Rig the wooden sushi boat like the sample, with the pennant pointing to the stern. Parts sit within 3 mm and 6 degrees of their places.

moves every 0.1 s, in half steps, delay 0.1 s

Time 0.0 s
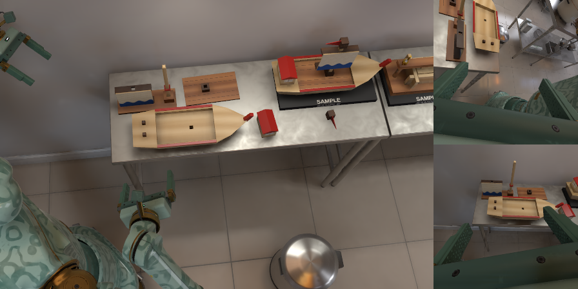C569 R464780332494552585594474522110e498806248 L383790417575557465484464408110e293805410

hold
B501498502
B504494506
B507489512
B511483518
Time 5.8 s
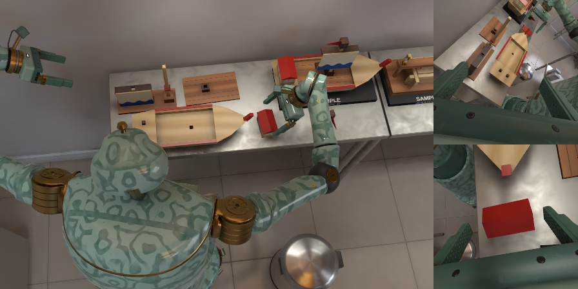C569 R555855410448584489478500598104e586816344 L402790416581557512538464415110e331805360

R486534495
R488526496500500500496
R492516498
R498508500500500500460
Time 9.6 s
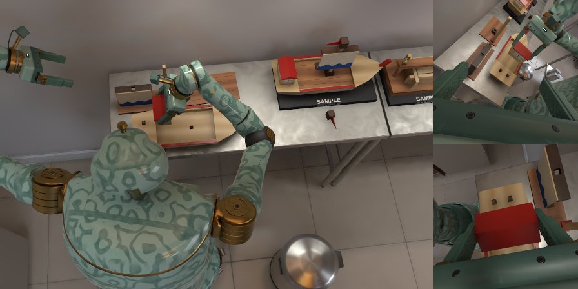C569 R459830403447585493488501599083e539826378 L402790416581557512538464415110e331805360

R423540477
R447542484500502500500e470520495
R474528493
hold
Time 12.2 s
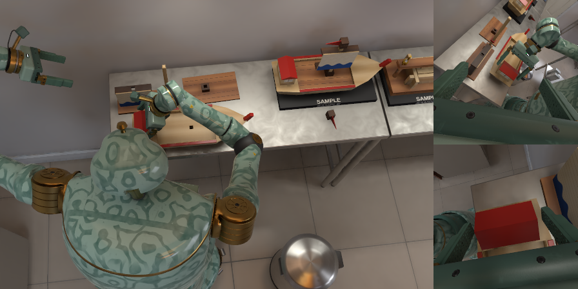C569 R450845400448585493489501599104e536831376 L402790416582557512538464415110e331805360

R567432521500498504500
R573436529500498504487
R578446539500498504500e550466498
R582464547500498504491e546472494
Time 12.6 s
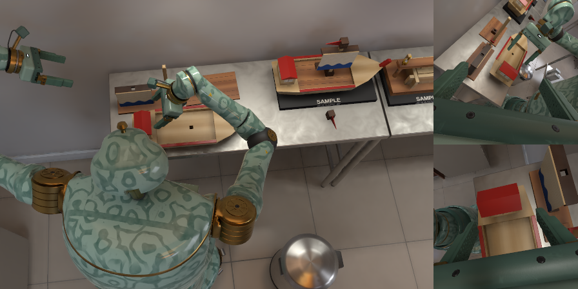C569 R465831406445583493487500599089e547823376 L402790416582557512538464415110e331805360

R584478555e544474492
R584494561498500502490
R577510565498498504500
R573524567500498504491
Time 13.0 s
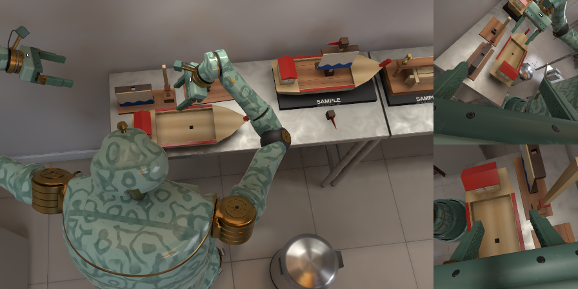C569 R484830421442581491486501599061e555818374 L402790416581557512538464415110e331805360

R569534567
R567544567500498502495
R561550567500498502500
R553558564500500502500
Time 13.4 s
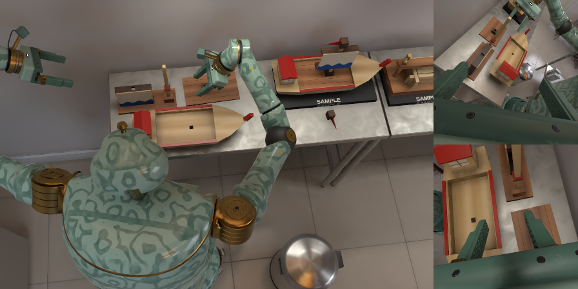C569 R497838433440580490485501599056e557815375 L402790416581557512538464415110e331805360

R549564564500500502500
R542564556500498502500
R530558539
R517542523502500500500
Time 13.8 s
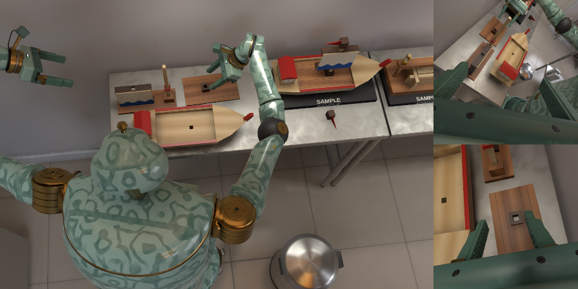C569 R506851445438578490484501599056e549812379 L402790416581557512538464415110e331805360

R506522510
hold
hold
hold
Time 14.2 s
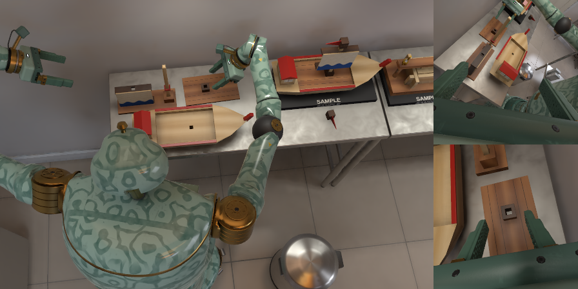C569 R507853447438578490485500599056e547812380 L402790416581557512538464415110e331805360

hold
R488520500
R476540499500500502493
R472546497
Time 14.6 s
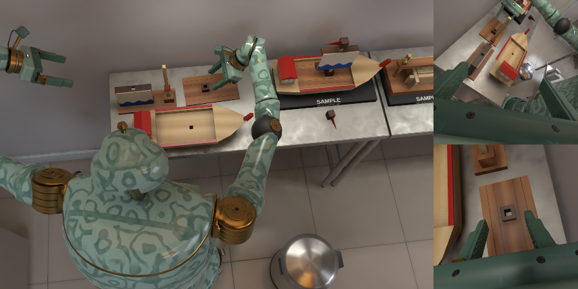C569 R504858447438578490485500599050e545814380 L402790416581557512538464415110e331805360

R476540497502502502493
R482534497
R488528498500500500496
R492518498
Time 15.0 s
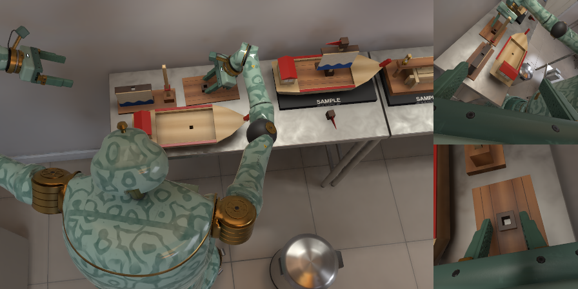C569 R500866447437577491485500599039e542818380 L402790416581557512538464415110e331805360

R496508498500500500461
R500502498
hold
R500502500
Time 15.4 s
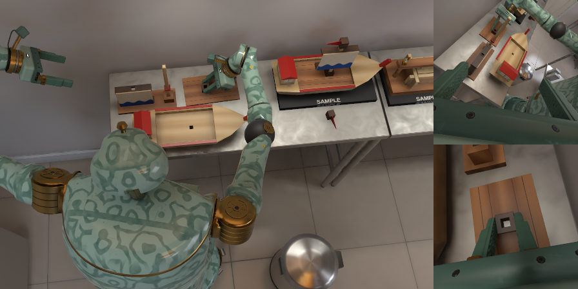C569 R500867446437577491485500599027e542819380 L402790416581557512538464415110e331805360

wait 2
R500492500e500506498
R502476500
R510440492
R521410485502502500500
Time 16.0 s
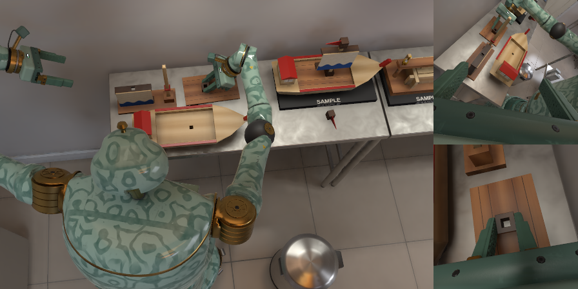C569 R500863446437577491485500599027e545818379 L402791417581557512538464415110e331805360

R521414483502510500500
R513434486500522500500
R504456492498532502500
R502466494500538502500
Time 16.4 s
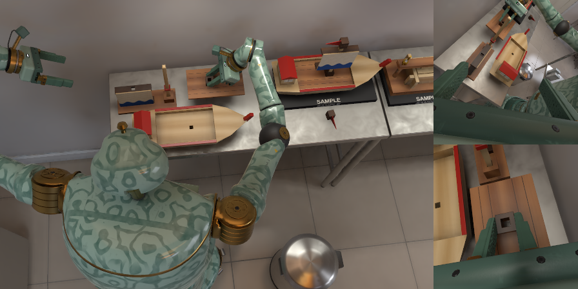C569 R504847443437578498496499600027e556818374 L402790416582557512538464415110e331805360

R502474494500538502500
R502474494500538502500e521530473
R502474494500540500500e517528475
R502474492500540500500
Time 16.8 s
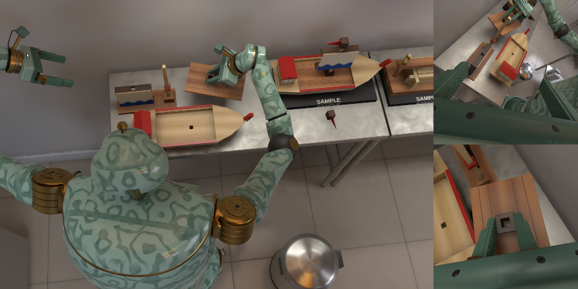C569 R504842442439577516525500597027e561824368 L402790416582557512538464415110e331805360

R500474490500538500500
R500474490500540500500
R498476488502540502500
R499478486502540502500
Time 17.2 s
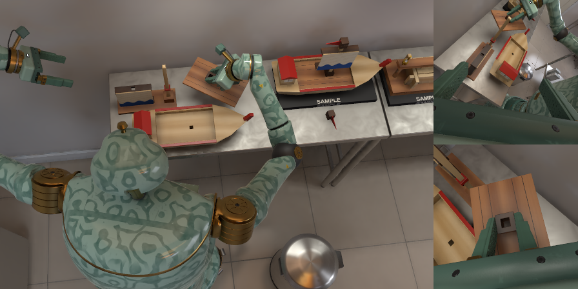C569 R504837440446577533552499585027e564828364 L402790416582557512538464415110e331805360

R499480484500538500500
R497480484500540500500e512492494
R495484484500538500500e520478497
R495484482500538500500e522468501
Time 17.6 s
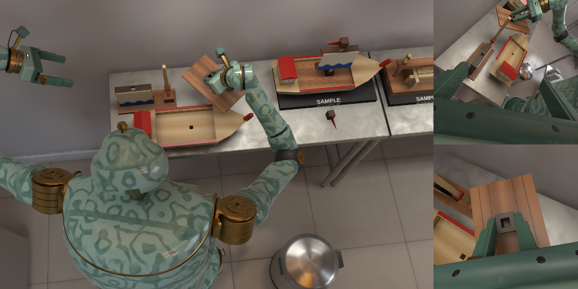C569 R504833437458577548575499567027e567826362 L402790416582557512538464415110e331805360

R493486480500538502500e520464505
R493488478500538502500e516460507
R491492478500538502500e510456512
R491494478500540500500e503452518
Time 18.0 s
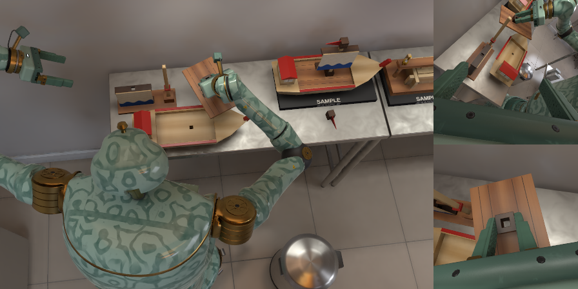C569 R502831432473577558590499543027e571818364 L402790416581557512538464415110e331805360

R491496478498540500500e497450522
R491496478498538502500e491440526
R489498476500538502500e489426528
R489502476500538500500
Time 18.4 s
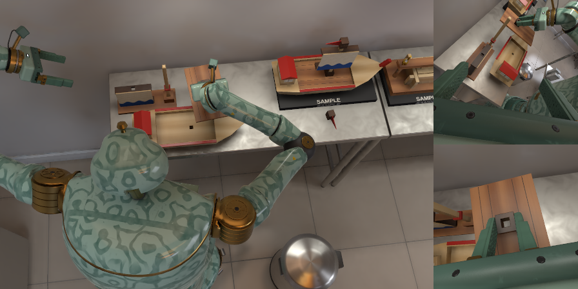C569 R500831428491577563599500515027e569806369 L402790416581557512538464415110e331805360

R491502478500538500500
R489504478498538500500
R489506476498540502500
R489506476500540502500e449438528
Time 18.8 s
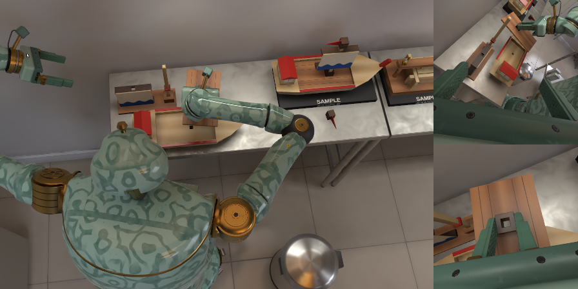C569 R498832423510577563599499486027e562790375 L402790416581557512538464415110e331805360

R489508476500538500500e443442526
R489508478498538500500e443446522
R489510478498538500500e437456519
R489512476500540500500e437462517
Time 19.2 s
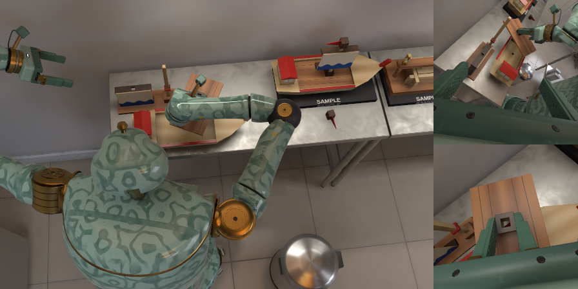C569 R496834418527577557590500457027e550778380 L402790416581557512538464415110e331805360

R491512476500538500500e437466514
R491512478500538502500e442464508
R489514478500540502500e444474508
R489516476500540502500e440484508
